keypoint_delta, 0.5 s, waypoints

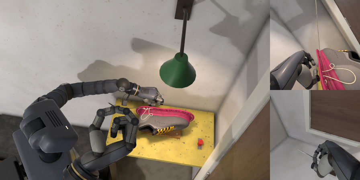R -29 465 274, 5 -48 87, 100 -4 -7, 0, tips 18 39 106, 20 50 108, 7 44 69, -10 41 62, -21 40 56. L 137 1277 747, 53 84 -15, -83 54 14, 5, tips 17 -33 106, 18 -61 108, 6 -44 74, -10 -40 66, -22 -40 59. Base. Camera 1487, 1 83 55, 100 -1 0

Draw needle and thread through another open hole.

R486423465491439453491438452t501504498i500496497m500500500r500500500l500500500 L500500500496503501503498500t500500500i499500500m500500500r500500500l501500499 B500500500
